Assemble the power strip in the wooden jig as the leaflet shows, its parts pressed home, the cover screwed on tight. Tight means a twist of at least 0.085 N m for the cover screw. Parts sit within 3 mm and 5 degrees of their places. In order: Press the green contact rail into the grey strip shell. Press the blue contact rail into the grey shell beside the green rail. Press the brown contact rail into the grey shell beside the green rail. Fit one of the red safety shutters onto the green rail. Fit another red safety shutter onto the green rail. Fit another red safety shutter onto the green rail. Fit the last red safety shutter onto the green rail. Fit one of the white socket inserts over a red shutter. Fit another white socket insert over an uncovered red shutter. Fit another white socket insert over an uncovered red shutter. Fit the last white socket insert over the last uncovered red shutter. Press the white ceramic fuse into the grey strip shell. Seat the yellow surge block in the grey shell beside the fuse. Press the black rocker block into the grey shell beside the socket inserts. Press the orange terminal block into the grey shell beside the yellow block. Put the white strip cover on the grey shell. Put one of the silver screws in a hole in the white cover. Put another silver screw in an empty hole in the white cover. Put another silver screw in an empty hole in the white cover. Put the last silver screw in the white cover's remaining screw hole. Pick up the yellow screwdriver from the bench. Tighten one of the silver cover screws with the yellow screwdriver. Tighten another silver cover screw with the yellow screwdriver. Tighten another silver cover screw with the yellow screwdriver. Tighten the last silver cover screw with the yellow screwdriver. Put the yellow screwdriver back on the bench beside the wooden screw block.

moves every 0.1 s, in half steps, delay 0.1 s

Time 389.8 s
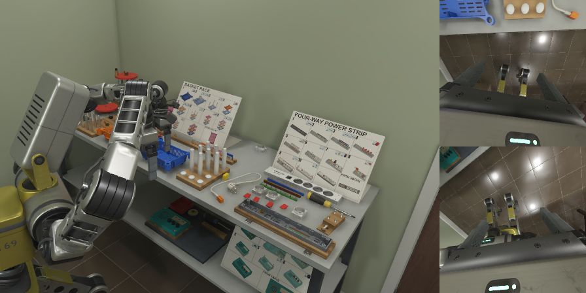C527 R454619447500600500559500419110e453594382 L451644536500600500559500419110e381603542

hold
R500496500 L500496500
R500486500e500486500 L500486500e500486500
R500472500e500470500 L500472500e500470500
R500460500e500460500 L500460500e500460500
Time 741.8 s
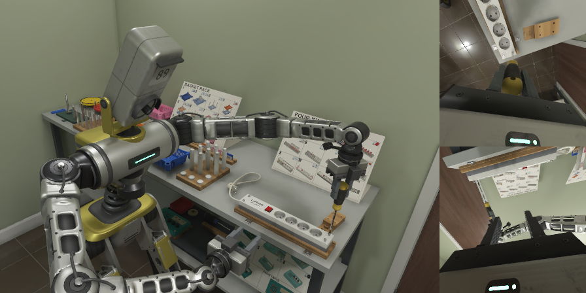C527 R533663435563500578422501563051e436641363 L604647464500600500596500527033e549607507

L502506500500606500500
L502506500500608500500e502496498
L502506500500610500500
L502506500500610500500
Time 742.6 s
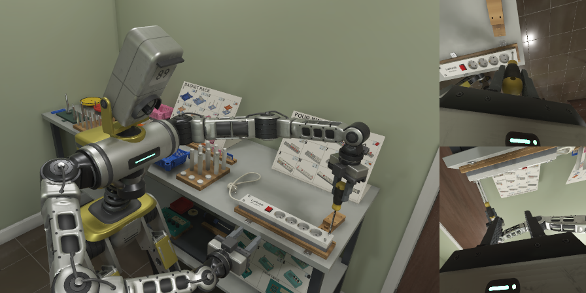C527 R533663435563500578422501563051e436641363 L605647464500600500525500403033e549607507

L500504500502610500500
L500504498502608500500
L500504500502608500500
L500504500500608502500
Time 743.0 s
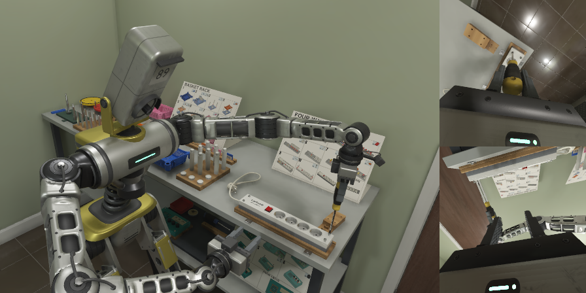C527 R533663435563500578422501563051e436641363 L605647463500600500447500415033e549607506

L500504500500608502500e499496494
L500504500502608500500
L500504500502608500500
L500504502500608500500
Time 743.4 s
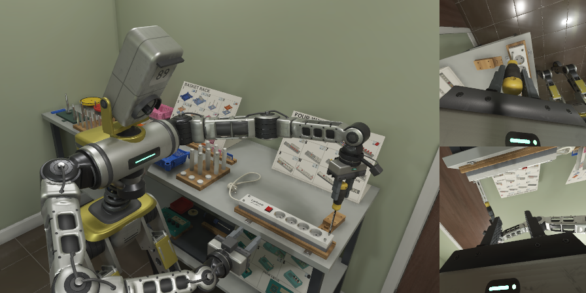C527 R533663435563500578422501563051e436641363 L605647463500600500402500481033e549607506

L500504502500608500500
L500504500500608500500e498496502
L500504500502606500500
L500504500502606500500
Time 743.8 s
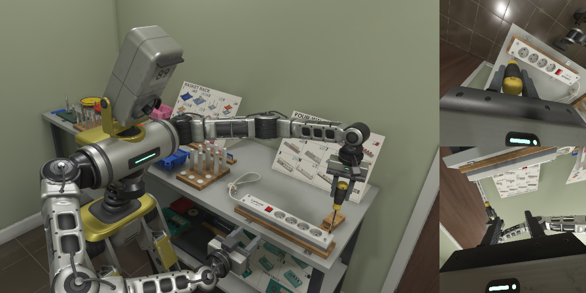C527 R533663435563500578422501563051e436641363 L605647463500600500419500558033e549607506

L500504502500608500500
L500504502500608500500
L500504502500608500500
L500504502500600500500e499496506
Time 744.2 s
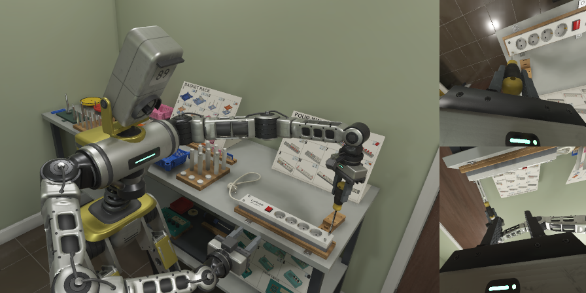C527 R533663435563500578422501563051e436641363 L604647463500600500486500599033e549607506

L500504502500562500500
L500504500500522500500
hold
hold
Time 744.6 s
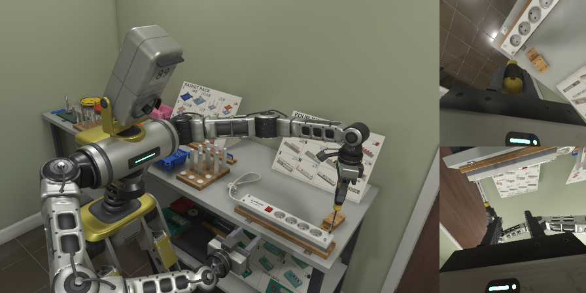C527 R533663435563500578422501563051e436641363 L604647464500600500524500597033e549606507

hold
L500496500500494500500
L500490500500482500500
L500490500500446500500
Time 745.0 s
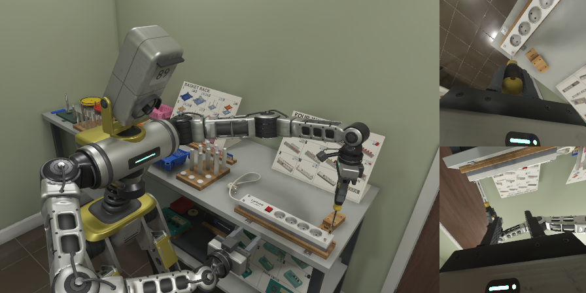C527 R533663435563500578422501563051e436641363 L604647464500600500518500598033e549606507

L500494498500412500500
L502498498500398500500
L502500500502396500500
L500500500502394500500
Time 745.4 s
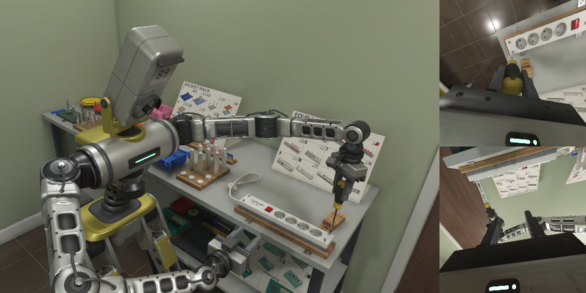C527 R533663435563500578422501563051e436641363 L605646463500600500449500586033e549606506

L500500500500394500500e500494500
L500500500500396500500
L502498500500394500500
L502500500500394500500
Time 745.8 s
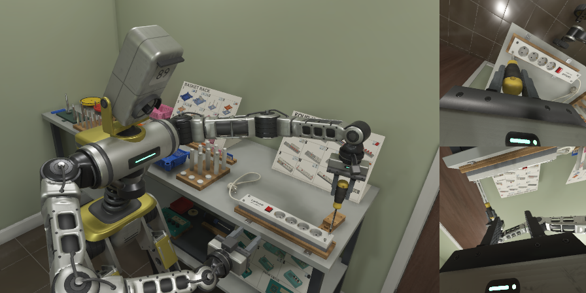C527 R533663435563500578422501563051e436641363 L605646463500600500403500524033e548606505

L500500500500394500500
L500500500500394500500
L500500500500396500500e500496500
L500500500500396500500
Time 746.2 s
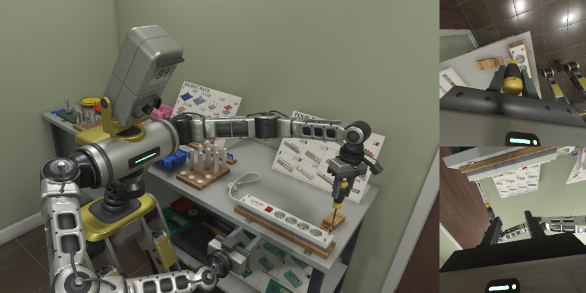C527 R533663435563500578422501563051e436641363 L605646463500600500415500447033e548606505

L500498502500394500500
L500500502500394500500
L500500502500394500500
L500500500500394500500e498496502
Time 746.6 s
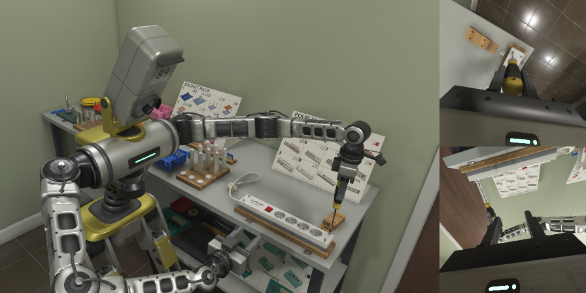C527 R533663435563500578422501563051e436641363 L605646464500600500478500402033e549607505

L498498500500394500500
L500498500500394500500
L500500502500394500500
L498500502500394500500
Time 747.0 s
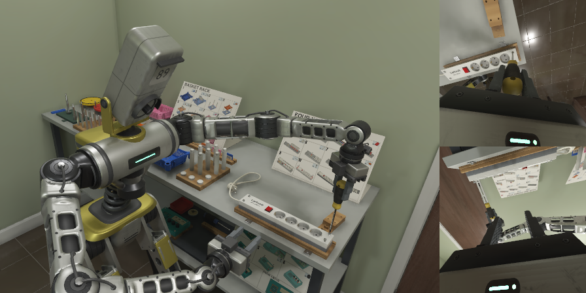C527 R533663435563500578422501563051e436641363 L605646464500600500555500416033e549607506

L498500500500394500500
L498500500500396500500e500496502
L500500500500402500500
L500504500500438500500
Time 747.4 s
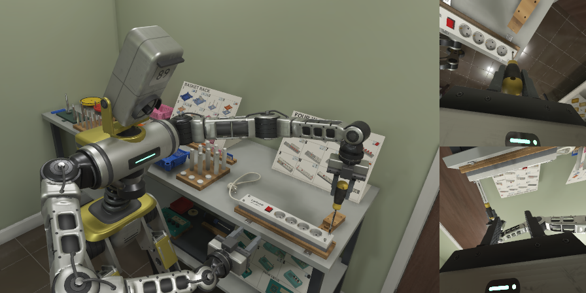C527 R533663435563500578422501563051e436641363 L605646464500600500598500478033e549607506

L500512500500478500500
L500510500
hold
hold
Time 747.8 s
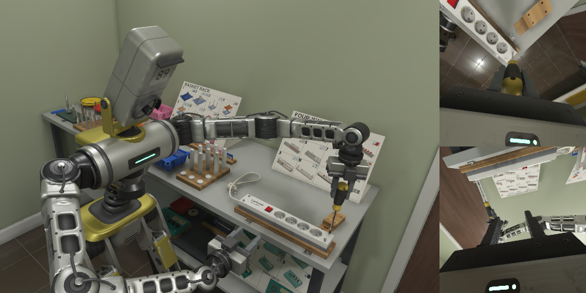C527 R533663435563500578422501563051e436641363 L605647464500600500599500488033e549607507

L500502500500546500500
L500502500500590500500
L502502500500606500500
L502502500500606500500e500496498
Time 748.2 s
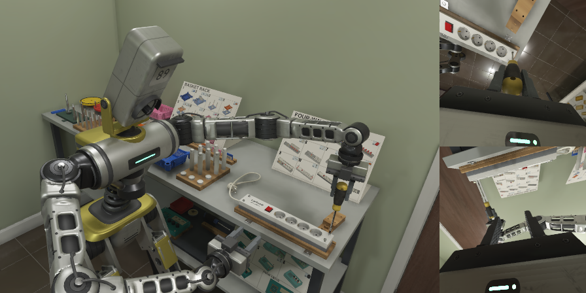C527 R533663435563500578422501563051e436641363 L605647464500600500580500439033e549608507

L500502500500606500500
L500502500500606500500
L500502500502606500500
L500502500502608500500
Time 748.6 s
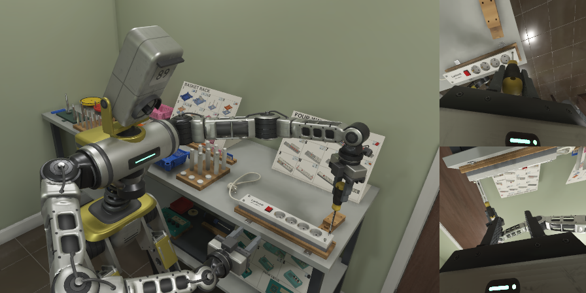C527 R533663435563500578422501563051e436641363 L605647464500600500512500401033e549608507

L500502500500608500500e502496498
L500502500500606502500
L500502500502606500500
L500502498502608500500
